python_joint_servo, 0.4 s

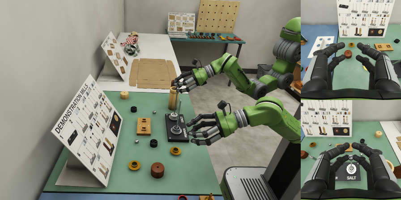R joints -21 -5 69 69 7 -91 133, 671 -56 1024, 86 -1 -51, -1 -100 1, 4, tips 18 -10 147, 18 10 146, -18 11 147, -18 -12 147. L joints 15 -24 85 64 41 -76 93, 661 276 1015, 89 -8 -44, -8 -100 0, 28, tips 18 22 147, 18 -22 146, -18 -22 147, -18 22 146. Torso joints 600. Base. Camera 845 821 1480, -4 -85 -52, -100 2 5
right.servo_j([-0.369, -0.093, 1.199, 1.205, 0.128, -1.581, 2.316])
right.gripper.move(0.004)
right.move_thumb(0.018, -0.010, 0.147)
right.move_index(0.018, 0.010, 0.146)
right.move_middle(-0.018, 0.011, 0.147)
right.move_ring(-0.018, -0.012, 0.147)
left.servo_j([0.265, -0.413, 1.478, 1.117, 0.718, -1.318, 1.627])
left.gripper.move(0.028)
left.move_thumb(0.018, 0.022, 0.147)
left.move_index(0.018, -0.022, 0.146)
left.move_middle(-0.018, -0.022, 0.147)
left.move_ring(-0.018, 0.022, 0.146)
torso.move(0.600)
base.move(0.000, 0.000, 0.000)

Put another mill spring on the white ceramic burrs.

right.servo_j([-0.368, -0.172, 1.104, 1.236, 0.049, -1.409, 2.300])
right.move_middle(-0.018, -0.004, 0.140)
right.move_ring(-0.018, 0.004, 0.140)
left.move_index(0.018, -0.021, 0.147)
